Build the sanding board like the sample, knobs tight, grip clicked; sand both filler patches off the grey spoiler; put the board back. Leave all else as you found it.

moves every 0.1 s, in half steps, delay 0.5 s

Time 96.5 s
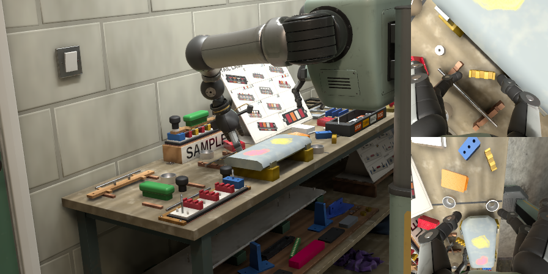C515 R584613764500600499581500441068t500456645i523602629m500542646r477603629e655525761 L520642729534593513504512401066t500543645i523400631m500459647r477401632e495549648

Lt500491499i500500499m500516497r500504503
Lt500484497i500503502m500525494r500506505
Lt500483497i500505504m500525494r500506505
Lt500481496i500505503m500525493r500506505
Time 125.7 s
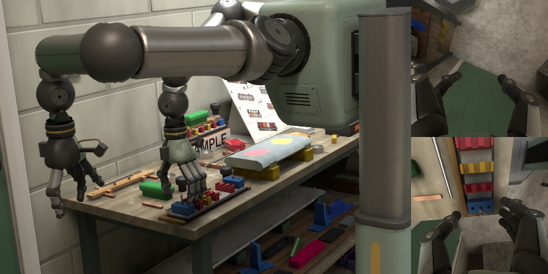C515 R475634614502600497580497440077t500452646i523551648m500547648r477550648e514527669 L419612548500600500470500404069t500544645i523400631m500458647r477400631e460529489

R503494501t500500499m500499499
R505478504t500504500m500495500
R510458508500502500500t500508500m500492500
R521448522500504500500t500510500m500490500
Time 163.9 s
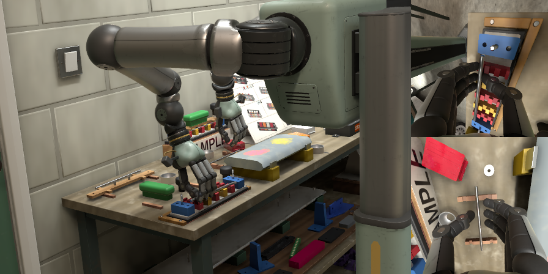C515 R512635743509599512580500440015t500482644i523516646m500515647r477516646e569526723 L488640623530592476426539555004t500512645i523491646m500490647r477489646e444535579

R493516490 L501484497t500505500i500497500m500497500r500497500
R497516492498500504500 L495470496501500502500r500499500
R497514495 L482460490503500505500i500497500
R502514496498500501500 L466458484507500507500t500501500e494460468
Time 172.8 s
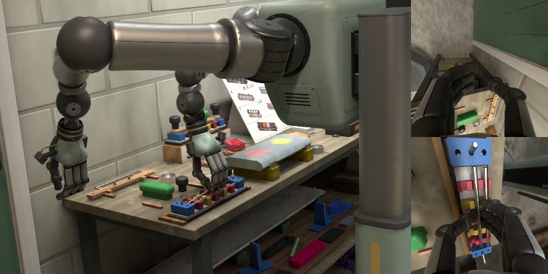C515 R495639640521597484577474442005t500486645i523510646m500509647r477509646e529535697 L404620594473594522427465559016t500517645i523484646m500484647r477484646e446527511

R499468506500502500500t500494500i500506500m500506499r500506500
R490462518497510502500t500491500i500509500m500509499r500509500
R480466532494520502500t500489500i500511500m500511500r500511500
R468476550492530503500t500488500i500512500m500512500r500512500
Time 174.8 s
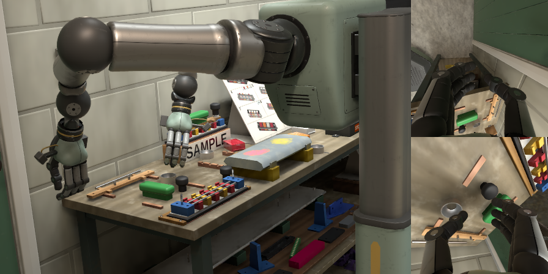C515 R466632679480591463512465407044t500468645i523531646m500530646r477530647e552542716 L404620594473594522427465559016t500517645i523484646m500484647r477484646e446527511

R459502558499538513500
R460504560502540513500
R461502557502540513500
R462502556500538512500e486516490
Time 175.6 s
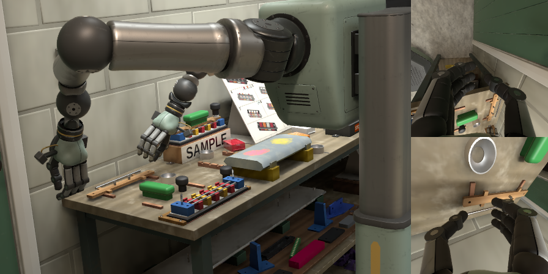C515 R445634706447583481465459416044t500468645i523531646m500530646r477530647e557551718 L404620594473594522427465559016t500517645i523484646m500484647r477484646e446527511

hold
R502498499
hold
hold
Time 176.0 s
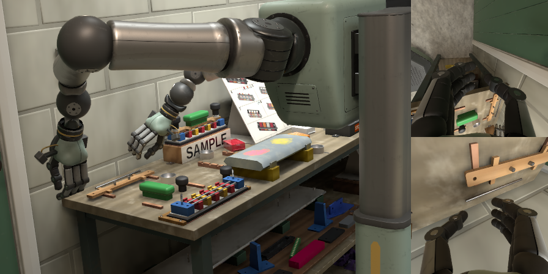C515 R437635717439579496448457426044t500468645i523531646m500530646r477530647e555555716 L404620594473594521427465559016t500517645i523484646m500484647r477484646e446527511

hold
hold
hold
R499512498
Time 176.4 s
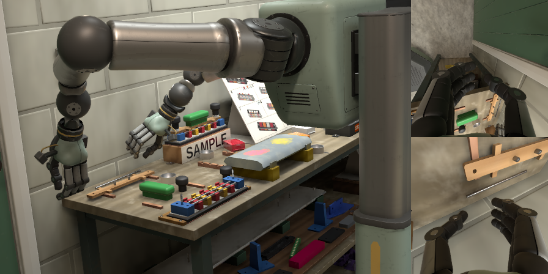C515 R436635719438578500446457428044t500468645i523531646m500530646r477530647e554555716 L404620594473594522427465559016t500517645i523484646m500484647r477484646e446527511

R493528497
R491534497499498503500
R491532497
R496528498
R501524497
R498512494
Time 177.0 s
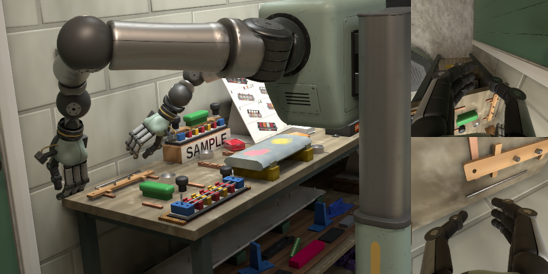C515 R436636718438578500446457428044t500468645i523531646m500530646r477530647e554556715 L404620594473594522427465559016t500517645i523484646m500484647r477484646e446527511

R494502487
R486502475
R478502467t500499500
R473502458t500498500
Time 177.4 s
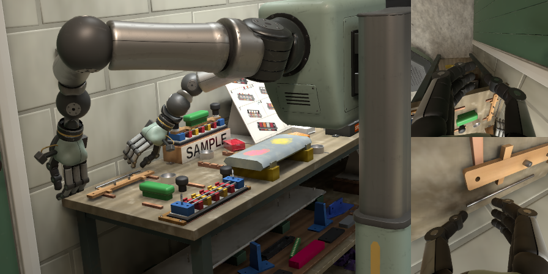C515 R433644718437578499447456428044t500468645i523531646m500530646r477530647e550561712 L404620594473594522427466559016t500517645i523484646m500484647r477484646e446527511

R470502455
R470502450t500498501
R470502450e458498468
R470502455e461500466
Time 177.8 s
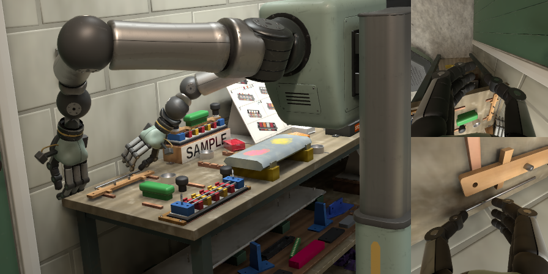C515 R431644714437578499447456428043t500469645i523531646m500530646r477530647e547562710 L404620594473594522427465559016t500517645i523484646m500484647r477484646e446527511

R468502451t500498501
R471502452
R471502452
R471504452
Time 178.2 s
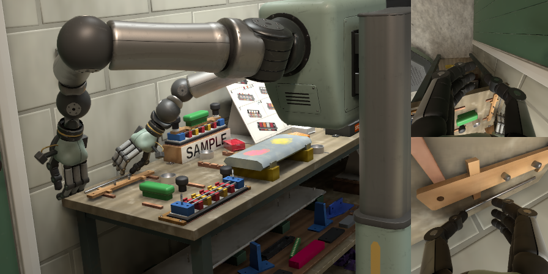C515 R425644706437578499447456427044t500468644i523531646m500530646r477530647e542562706 L404620594473594522427465559016t500517645i523484646m500484647r477484646e446527511

R471504452
R470504450
R469504453
R475504459
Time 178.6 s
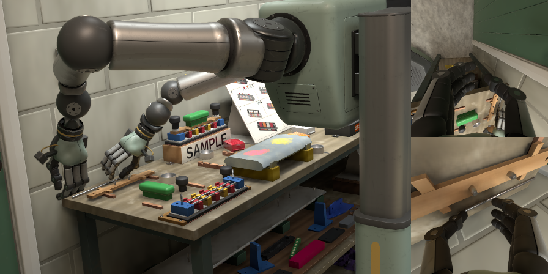C515 R418644696437578499447456427045t500468645i523531646m500530646r477530647e535562699 L404620594473594522427465559016t500517645i523484646m500484647r477484646e446527511

R481502467
R495490484
R505476497
R515456505t500501500
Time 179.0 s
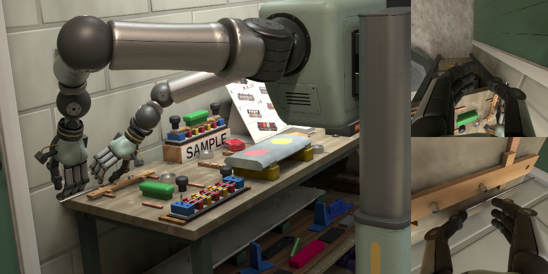C515 R410644686437578499447456427045t500468645i523531646m500530646r477530647e527563688 L404620594473594522427465559016t500517645i523484646m500484647r477484646e446527511

R523444499e512468537
R524440496e513466535
R521448496
R512468497
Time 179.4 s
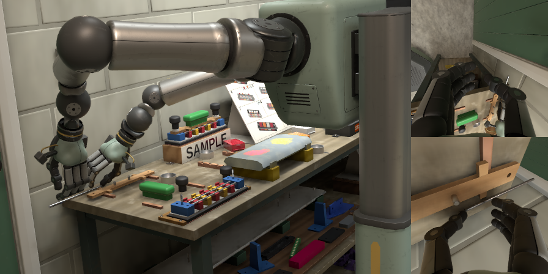C515 R406643680437578499447456427046t500467645i523531646m500530646r477530647e525562686 L404620594473594522427466559016t500517645i523484646m500484647r477484646e446527511

hold
hold
hold
R526496507501500497500 L499504520
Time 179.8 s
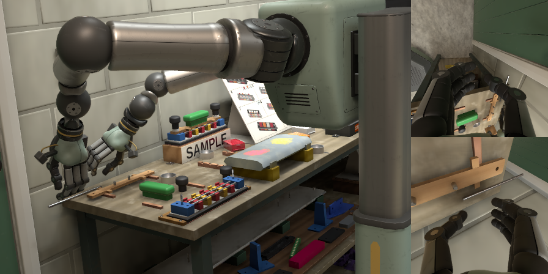C515 R410634680437578499447456427045t500467645i523531646m500530646r477530647e528557693 L404620594473594522427465559016t500517645i523484646m500484647r477484646e446527511

R550492515501498494500 L493512540501500502500
R574488526501496490500 L487520568502500503500
R593488530500496488500 L482526586503502505500
R605486532501496487500 L479530595504502507500
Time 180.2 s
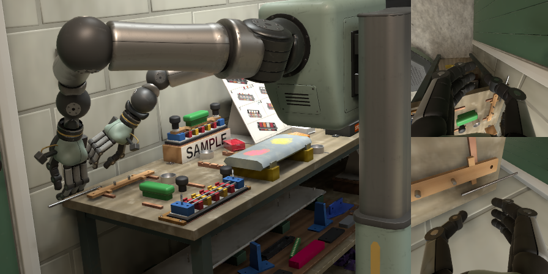C515 R411630680437578499447456428045t500468645i523531646m500530646r477530647e529555695 L404620594473594522427466559016t500517645i523484646m500484647r477484646e446527511

R607484533502496484500e560474552 L479532595
R603482530500496486500 L479532592503500505500
R606484531500496486500 L479532595504502507500e490522602
R607486533502496484500 L477530596504502507500e497522602
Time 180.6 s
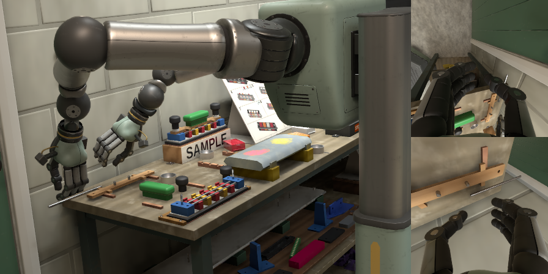C515 R420629683440580499446459426045t500468645i523531646m500530646r477530647e535554702 L402623602472593522427464558016t500517645i523484646m500484647r477484646e443527519

R606486531502496484500 L478528594504500507500
R606488531499496484500 L480530587505500504500
R605486532500496486500 L482526579505502504500
R606484531502496484500 L486518559503502505500
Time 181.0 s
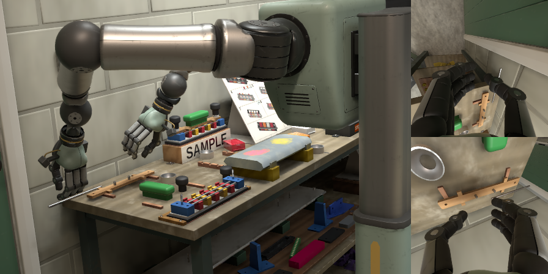C515 R442626690448586498444465425045t500468645i523531646m500530646r477530647e550550714 L397630623470592525429461558016t500517645i523484646m500484647r477484646e438531539

R605486529502498484500 L492510539
R605486529502498484500e562478514 L497504517
R606486531501498483500e563476512 L499500503
R603486530499498484500
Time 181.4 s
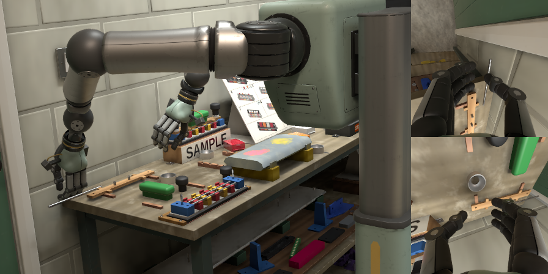C515 R464623697458591498443472423045t500468645i523531646m500530646r477530647e565546722 L392638643467590528431457558016t500517645i523484646m500484647r477484646e439536559

R603486530500498486500
R602486529502498484500e563472502
R603486530502498484500e563458497
R603486530502498484500e563458494
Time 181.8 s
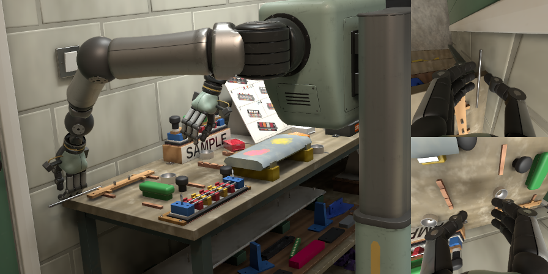C515 R490620706469595498442480421045t500468645i523531646m500530646r477530647e585540727 L390641653465589529432455558016t500517645i523484646m500484647r477484646e441540569

R604486527501498483500e558462491
R602484529501500483500e560464489
R601488530500500486500e558482486
R597488527500500486500e552486485
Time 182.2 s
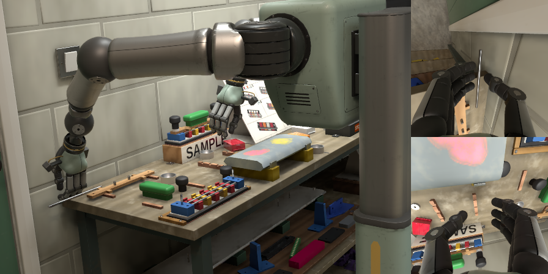C515 R513617713480598499441487420045t500468645i523531646m500530646r477530647e601534728 L390641653465589529432455558016t500517645i523484646m500484647r477484646e441540569

R587490524501500487500e548496485
R567490518502500489500e534500490
R543494510502500492500e516498495
R519496504e502496499
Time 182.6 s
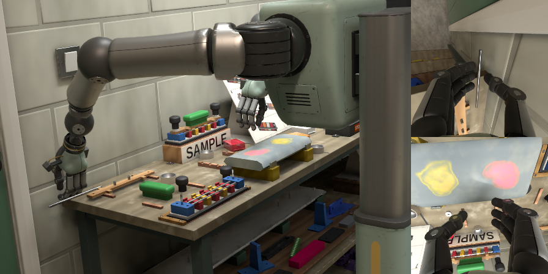C515 R532615719489599499441493420045t500468645i523531646m500530646r477530647e612529726 L390641653465589529432455558016t500517645i523484646m500484647r477484646e441541569

R507498500
hold
hold
hold
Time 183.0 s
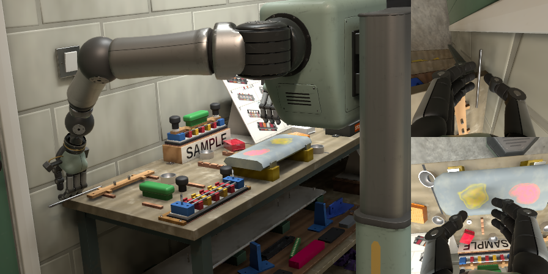C515 R552613725498600500440499420045t500468645i523531646m500530646r477530647e625528722 L390641653465589529432455558016t500517645i523484646m500484647r477484646e441540569

hold
R499496496 L499498496
hold
L499498496
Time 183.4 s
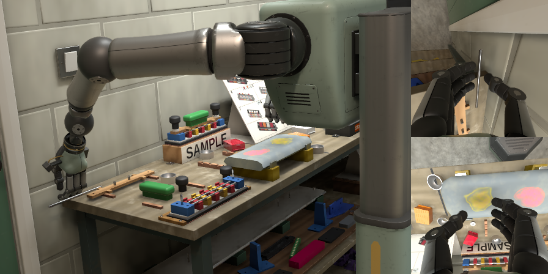C515 R554613726500600500440500420045t500468645i523531646m500530646r477530647e626528722 L390641653465589529432455558016t500517645i523484646m500484647r477484646e441541569

hold
hold
hold
hold
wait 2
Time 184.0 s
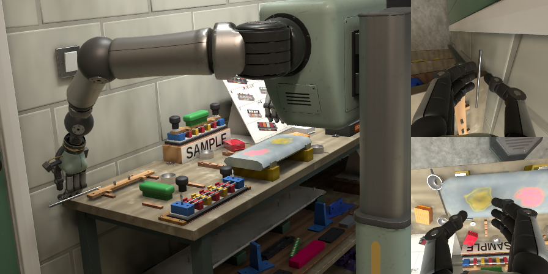C515 R554612726500600500440500420045t500468645i523531646m500530646r477530647e625528722 L390641653465589529432455558016t500517645i523484646m500484647r477484646e441540569

L497512502
L492524505
L490532507
L489532509
L489528509503498501500
L490524507t500499500i500501500m500502499r500501500
L494514502t500495500i500504500m500506499r500504500
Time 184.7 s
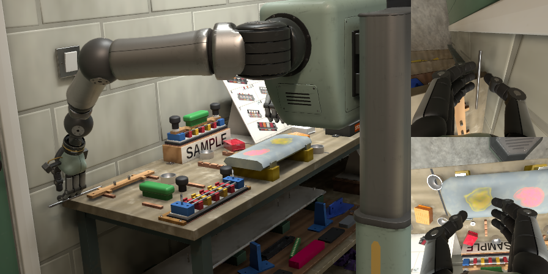C515 R554612726500600500440500420045t500468645i523531646m500530646r477530647e625528722 L389644654465589529432455558016t500517645i523484646m500484647r477484646e441543571

L499504498500500500500m500505500
Li500504500m500504500r500504500
L502498496498502501500t500495500i500504500m500504500r500504500
Li500504500m500505500r500504500
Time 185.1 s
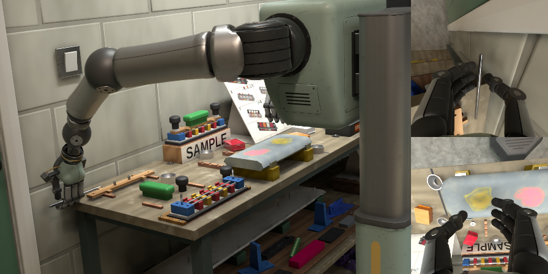C515 R554613726500600500440500420045t500468645i523531646m500530646r477530647e625528722 L386650656465589530432454557016t500517645i523484646m500484647r477484646e443547575

L502498499500500500500t500501500i500504500r500504500
Lt500499500i500499500m500501500r500501500
Lt500494497i500501499m500502498r500502499
Lt500488495i500504498m500504498r500503498
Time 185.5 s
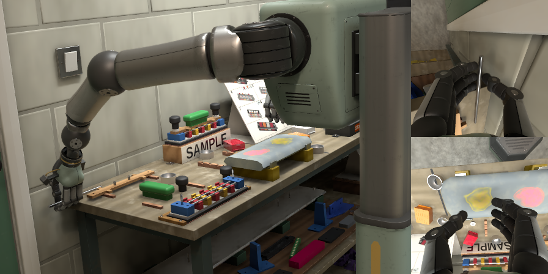C515 R554612726500600500440500420045t500468645i523531646m500530646r477530647e625528722 L386651656465589529432454557007t500513645i523488646m500489646r477488646e444549576

Lt500486493i500506497m500506497r500505497
L501494494t500487495
L502476496t500489495i500506498m500507497r500506498
L505458497
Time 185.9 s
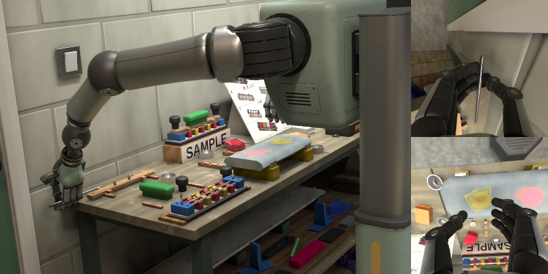C515 R554612726500600500440500420045t500468645i523531646m500530646r477530647e625528722 L386651656465589529432455557005t500513645i523490647m500491647r477491647e444549577

L513444494501500497500
L524442489497498495500r500508497
L541446485495498492500t500493497r500505498
L557456482492500491500
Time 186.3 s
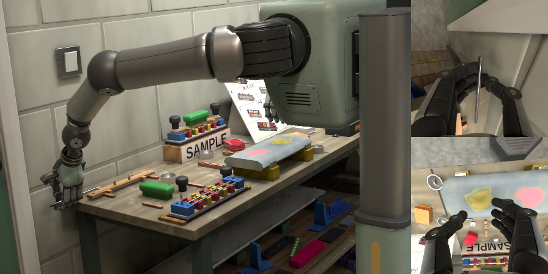C515 R554613726500600500440500420045t500468645i523531646m500530646r477530647e625528722 L386650656465589529432455557002t500510644i523491646m500491646r477490646e444549576

L573464476490498488500e498462489
L587474472487498484500i500501500e501464497
R501498497 L596484468485498481500t500494498e501478497
L601492468485498481500m500507498e501488502
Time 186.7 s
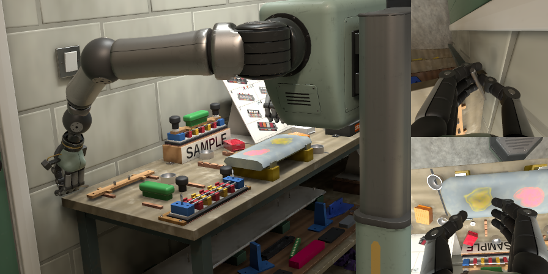C515 R554612726500600500440500420045t500468645i523531646m500530646r477530647e625528722 L390639655467590528431457558000t500505642i523496644m500493646r477493646e442541573

L602496469485498481500r500501500
L602498469485498481500t500494497i500501500r500502500
L602496469485498481500m500508497
L601496468485498481500t500493497
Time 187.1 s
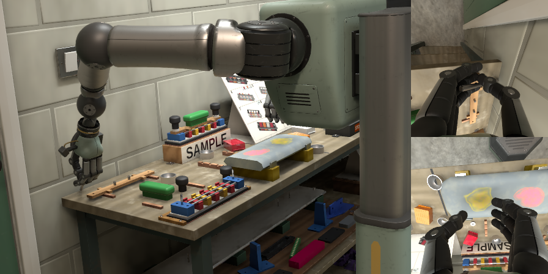C515 R554613726500600500440500420045t500468645i523531646m500530646r477530647e625528722 L406632650475595520426468560000t500504642i523496644m500491646r477496644e441533569

L601496468485500481500i500501500m500509497
L601496468485500481500e504494514
L599496469485498481500r500501500e508478519
L599498469485498481500i500501500e508486523
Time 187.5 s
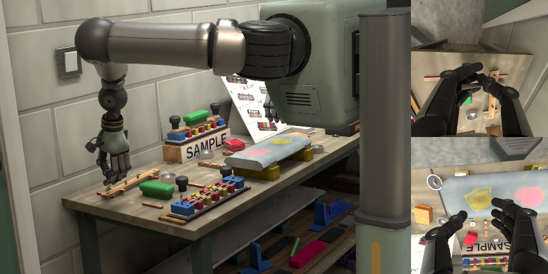C515 R553612726500600500440500420045t500468645i523531646m500530646r477530647e625528722 L428632644488599509422485561000t500504642i523497644m500491647r477497644e441530568

L601498468485498481500t500493497e505500518
L597500470487498480500m500510497e504512517
L581504473489500483500e503510515
L562508478491500487500i500501500r500501500e508496519
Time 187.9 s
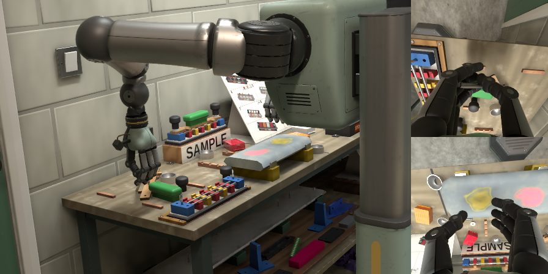C515 R553613726500600500440500420045t500468645i523531646m500530646r477530647e625528722 L453631636503600498421504561000t500503642i523498644m500491647r477498644e442528570

L545514485493500490500t500492496e509496521
L529516490496500493500
L516516492m500511496
L507518493
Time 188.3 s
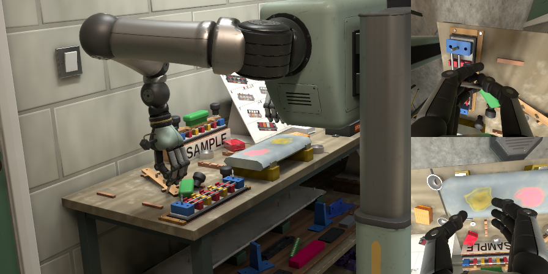C515 R554612726500600500440500420045t500468645i523531646m500530646r477530647e625528722 L471631631514598489421518558000t500503643i523499644m500491647r477499644e442528573

L502512496t500496498i500499500m500509496r500499500
hold
Lt500499500i500497501m500507498r500497501
Lm500507498
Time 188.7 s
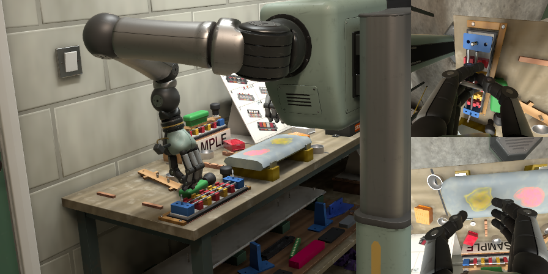C515 R554612726500600500440500420045t500468645i523531646m500530646r477530647e625528722 L480634628520597485422525557000t500503643i523499644m500491648r477500644e443529576

hold
hold
hold
hold
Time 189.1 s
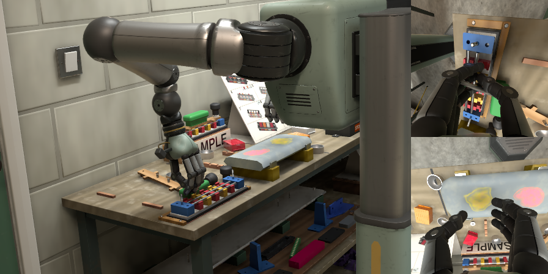C515 R553612726500600500440500420045t500468645i523531646m500530646r477530647e625528722 L480636628520597485422525557000t500504643i523499644m500491647r477499644e443531576

L490488499500498500500
L482480502
L473484499500496500500
L465494494
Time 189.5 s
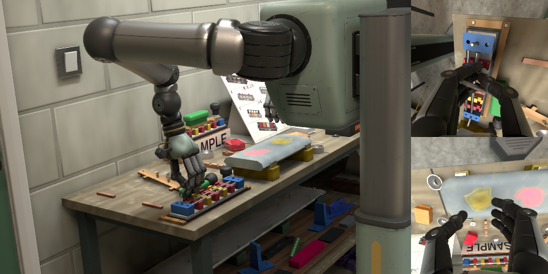C515 R554612726500600500440500420045t500468645i523531646m500530646r477530647e625528722 L480636628520597485422525558000t500505644i523497645m500491648r477497645e443531576

L462500494500498500500
L461502495500498500500
L462502496500498500500
L463502498501498502500
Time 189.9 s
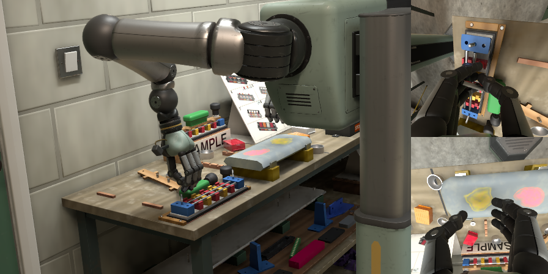C515 R554612726500600500440500420045t500468645i523531646m500530646r477530647e625528722 L478634629520597485422526557000t500505644i523497645m500491648r477497645e443529576

L464504500502496503500
L462506501503496505500
L462508501504498507500
L465510501504498507500
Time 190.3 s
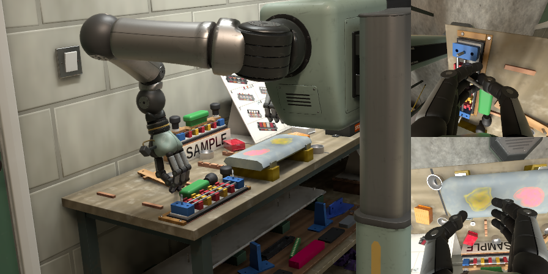C515 R553612726500600500440500420045t500468645i523531646m500530646r477530647e625528722 L469634628521597485420526555000t500505644i523497645m500491648r477497645e442529573

L466512503504498507500r500501500
L467514505504498507500
L470518505504498507500
L472520504505498508500
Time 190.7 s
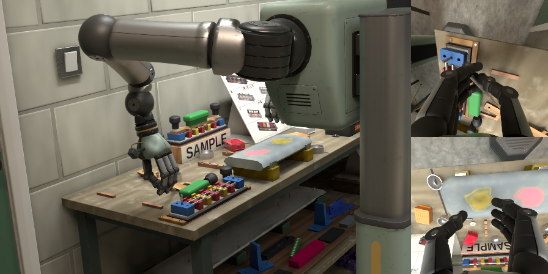C515 R554612726500600500440500420045t500468645i523531646m500530646r477530647e625528722 L461635628519597487419523553000t500505644i523497645m500491648r477496645e442529572

L478520503507496510500
L486522500508496509500t500496498i500501500r500503499
L493524497506496506500e499508498
L495520496502496503500e502510506
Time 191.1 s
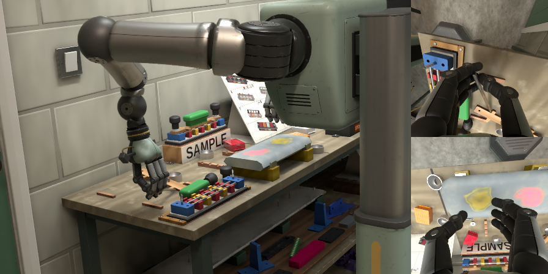C515 R554612726500600500440500420045t500468645i523531646m500530646r477530647e625528722 L454638630515598490417518553000t500505644i523497645m500492648r477495646e442530571

L496510498e502506506
hold
hold
hold
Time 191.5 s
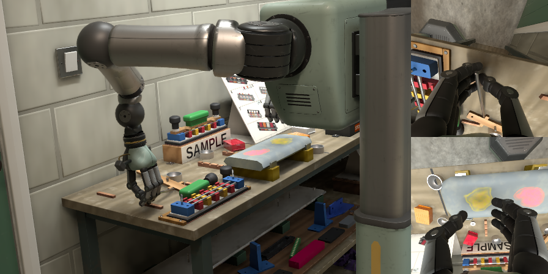C515 R554612726500600500440500420045t500468645i523531646m500530646r477530647e625528722 L449644631509599495415510552000t500505644i523497645m500492648r477495646e441533570

hold
L499502496
L498506494
L498506494
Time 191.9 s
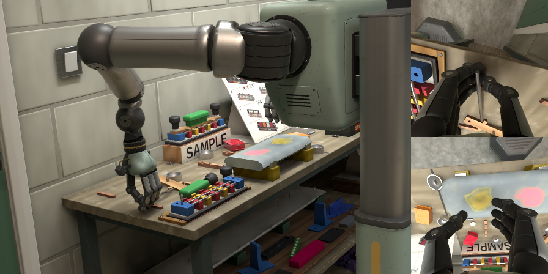C515 R554613726500600500440500420045t500468645i523531646m500530646r477530647e625529722 L449646631508600495414509550000t500505644i523497645m500492648r477496646e441534570

L498504494t500497499m500505498r500501499
L498502494t500499500m500502500r500501500
L499500496500498500500t500501500m500499500r500499500
L501500497500500500500i500499500
Li500498500m500499499r500498500
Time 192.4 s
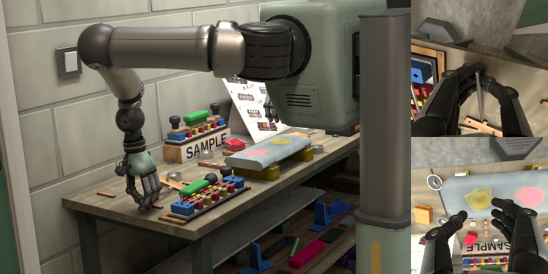C515 R554612726500600500440500420045t500468645i523531646m500530646r477530647e625529722 L449647630508600495414509551000t500505644i523497645m500492648r477496646e441534570

Lt500501500r500498500
Lt500503500i500496500m500497500r500496500
Lt500508500i500493500m500495499r500492500
Lt500510501i500490501m500494499r500490501
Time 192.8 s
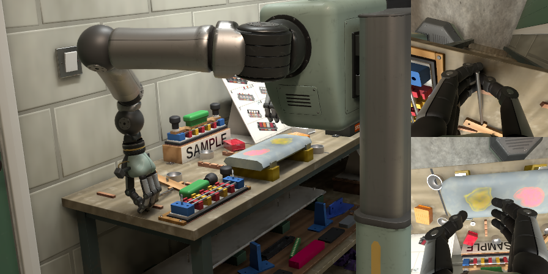C515 R554612726500600500440500420045t500468645i523531646m500530646r477530647e625529722 L448647630508600495414509550000t500506644i523497645m500491648r477496646e441534570

Lt500509501
Li500494501
Lm500499500
hold
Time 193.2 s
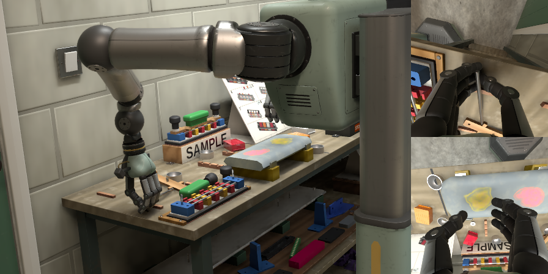C515 R554612726500600500440500420045t500468645i523531646m500530646r477530647e625529722 L448648630508600495414509551000t500507644i523495645m500489648r477494646e441534570

hold
Lt500502500
hold
hold
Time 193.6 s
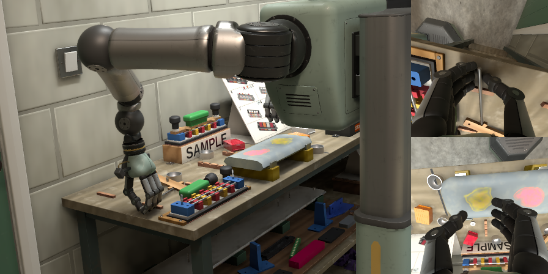C515 R554612726500600500440500420045t500468645i523531646m500530646r477530647e625529722 L448648630508600495414509551015t500516645i523486646m500484647r477485647e441534570

L502484499
L506472506501498502500
L514472525501494504500t500499500
L523482542500492507500t500499500
